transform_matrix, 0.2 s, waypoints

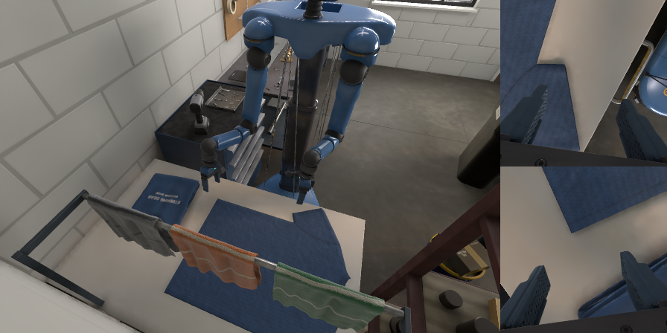R 526 -309 917, 23 4 -97, 95 -20 22, 81. L 432 129 904, 25 -5 -97, -95 -21 -24, 79. Base. Camera 1180 174 1902, -63 -26 -74, -36 93 -2
right matrix: 0.189 0.953 0.235 0.526 0.978 -0.204 0.042 -0.309 0.088 0.222 -0.971 0.917; gripper: 0.081
left matrix: 0.193 -0.948 0.252 0.432 -0.976 -0.211 -0.049 0.129 0.099 -0.237 -0.966 0.904; gripper: 0.079
base: 0.000 0.000 0.000

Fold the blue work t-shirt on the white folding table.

right matrix: 0.321 0.911 0.258 0.533 0.938 -0.344 0.047 -0.297 0.132 0.227 -0.965 0.915; gripper: 0.078
left matrix: 0.316 -0.908 0.277 0.435 -0.938 -0.343 -0.052 0.142 0.142 -0.243 -0.960 0.902; gripper: 0.076
